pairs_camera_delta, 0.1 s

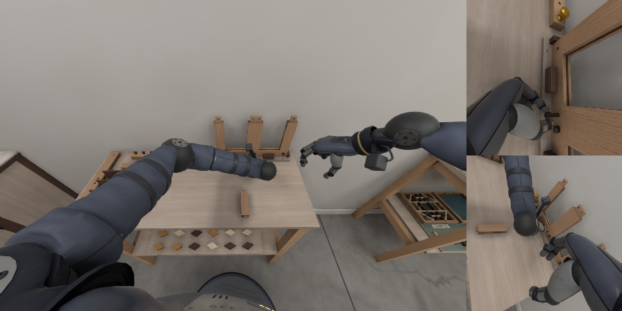R 257 39 490, 0 68 73, -71 -51 48, 56, tips 15 11 125, 23 82 126, 6 82 125, -10 40 66, -22 39 59. L 81 11 778, 27 -39 88, 80 -42 -43, 2, tips 15 -34 124, 16 -58 126, 7 -45 63, -10 -43 56, -22 -42 51. Base. Head 12 47. Camera 617, 0 -68 -73

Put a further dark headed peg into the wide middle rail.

R: position x=+0 y=+0 z=+0 grip=+1 thumb thumb_x=+0 thumb_y=+0 thumb_z=+0 index index_x=+0 index_y=+0 index_z=+0 middle middle_x=+0 middle_y=+0 middle_z=+0 ring ring_x=+0 ring_y=+0 ring_z=+0 little little_x=+0 little_y=+0 little_z=-1 | L: position x=+0 y=-3 z=+3 rotation rx=-0.1 ry=-0.3 rz=-0.3 grip=-2 thumb thumb_x=+1 thumb_y=-10 thumb_z=-3 index index_x=+2 index_y=+9 index_z=-3 middle middle_x=+0 middle_y=+0 middle_z=+0 ring ring_x=+0 ring_y=+0 ring_z=+0 little little_x=+0 little_y=+0 little_z=+0 | head pan=+0.1 tilt=+0.0
